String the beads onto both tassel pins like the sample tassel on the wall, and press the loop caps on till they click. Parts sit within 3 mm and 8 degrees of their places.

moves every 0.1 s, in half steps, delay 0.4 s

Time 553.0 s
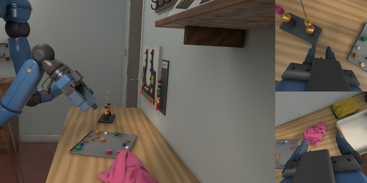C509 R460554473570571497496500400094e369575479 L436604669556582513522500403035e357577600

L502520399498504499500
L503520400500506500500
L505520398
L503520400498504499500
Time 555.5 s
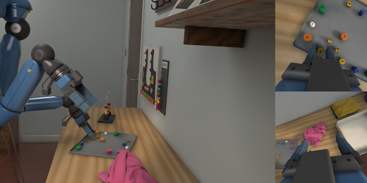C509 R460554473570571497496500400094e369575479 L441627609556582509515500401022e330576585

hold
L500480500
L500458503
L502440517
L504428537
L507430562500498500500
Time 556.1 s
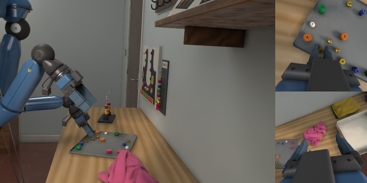C509 R460554473570571497496500400094e369575479 L441627609556582509515500401021e330576585

L512440581500496500500
L513446590
L511448591500498500500
L513448590500496500500
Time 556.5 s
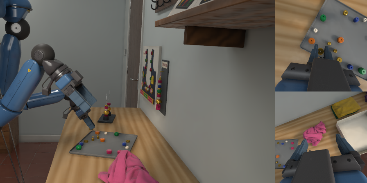C509 R460554473570571497496500400094e369575479 L442613615557582509515500401021e335577584

L513448590
L511446588502496501500
L511446588
L513448590500496500500
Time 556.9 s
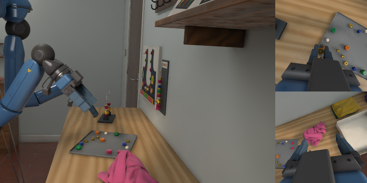C509 R460554473570571497496500400094e369575479 L444601634557582509516500401021e349578589

L511448591
L510446590500496500500
L511448588
L511454591
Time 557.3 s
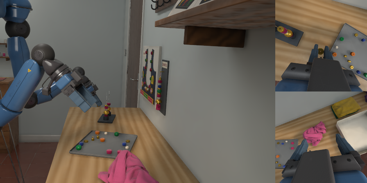C509 R460554473570571497496500400094e369575479 L447589654556582511519500402021e362576602

L512462597500496500500
L512474600
L513486602
L513494602503498500500
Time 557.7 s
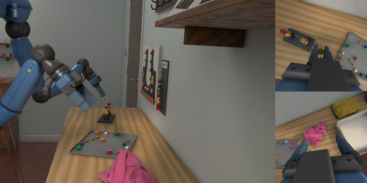C509 R460554473570571497496500400094e369575479 L449578674556582512521500402021e373570617

L513500602503496500500
L512504597
L511504588
L507502567500498500500
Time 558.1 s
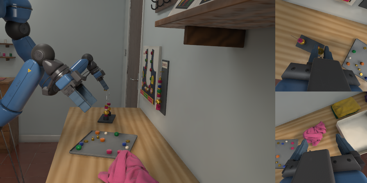C509 R460554473570571497496500400094e369575479 L453573699556582512522500403021e379561633

L505500545
L502500522
hold
hold
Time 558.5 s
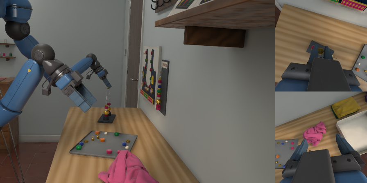C509 R460554473570571497496500400094e369575479 L455574716555582513524500403021e383550645

hold
hold
hold
L498512499
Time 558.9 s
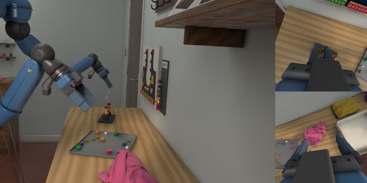C509 R460554473570571497496500400094e369575479 L455574721555582514524500403021e383548647

L497524497
L498528499
L500530500
L500550500
